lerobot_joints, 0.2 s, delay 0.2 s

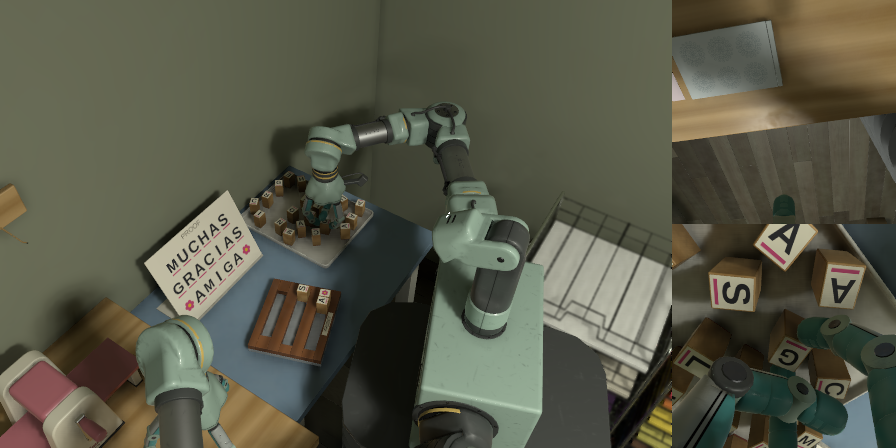R joints 89 79 -88 113 -126 111 93, 388 -440 47, 0 0 -100, 8 100 0, 28, tips 0 27 106, 17 8 147, -18 9 147. L joints 126 46 -100 111 -102 120 -67, 411 226 248, 0 0 -100, 0 -100 0, 142, tips 0 82 147, 71 -41 147, -71 -41 147. Torso joints 255. Base. Camera 119 580 1161, 16 -66 -73, -97 -23 0
{"right_j1.pos": 89.0, "right_j2.pos": 79.3, "right_j3.pos": -88.1, "right_j4.pos": 113.5, "right_j5.pos": -125.8, "right_j6.pos": 110.7, "right_j7.pos": 92.8, "right_grip.pos": 20, "right_thumb_x.pos": 0.0, "right_thumb_y.pos": 27.1, "right_thumb_z.pos": 105.8, "right_index_x.pos": 17.5, "right_index_y.pos": 8.2, "right_index_z.pos": 147.5, "right_middle_x.pos": -17.9, "right_middle_y.pos": 9.1, "right_middle_z.pos": 147.2, "left_j1.pos": 126.1, "left_j2.pos": 46.5, "left_j3.pos": -99.6, "left_j4.pos": 110.8, "left_j5.pos": -102.0, "left_j6.pos": 119.9, "left_j7.pos": -66.8, "left_grip.pos": 100, "left_thumb_x.pos": 0.0, "left_thumb_y.pos": 82.0, "left_thumb_z.pos": 146.6, "left_index_x.pos": 71.1, "left_index_y.pos": -41.0, "left_index_z.pos": 146.5, "left_middle_x.pos": -71.1, "left_middle_y.pos": -41.0, "left_middle_z.pos": 146.5, "t1.pos": 255.5, "forward.pos": 0.0, "left.pos": 0.0, "turn_left.pos": 0.0}

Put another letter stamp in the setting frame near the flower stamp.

{"right_j1.pos": 94.9, "right_j2.pos": 78.6, "right_j3.pos": -86.1, "right_j4.pos": 113.5, "right_j5.pos": -127.0, "right_j6.pos": 120.5, "right_j7.pos": 88.5, "right_grip.pos": 9, "right_thumb_x.pos": 0.0, "right_thumb_y.pos": 27.0, "right_thumb_z.pos": 105.5, "right_index_x.pos": 7.7, "right_index_y.pos": 7.4, "right_index_z.pos": 143.8, "right_middle_x.pos": -7.1, "right_middle_y.pos": 7.3, "right_middle_z.pos": 143.2, "left_j1.pos": 126.1, "left_j2.pos": 46.5, "left_j3.pos": -99.6, "left_j4.pos": 110.8, "left_j5.pos": -102.0, "left_j6.pos": 119.9, "left_j7.pos": -66.8, "left_grip.pos": 100, "left_thumb_x.pos": 0.0, "left_thumb_y.pos": 82.0, "left_thumb_z.pos": 146.6, "left_index_x.pos": 71.1, "left_index_y.pos": -41.0, "left_index_z.pos": 146.5, "left_middle_x.pos": -71.1, "left_middle_y.pos": -41.0, "left_middle_z.pos": 146.5, "t1.pos": 255.5, "forward.pos": 0.0, "left.pos": 0.1, "turn_left.pos": 0.0}
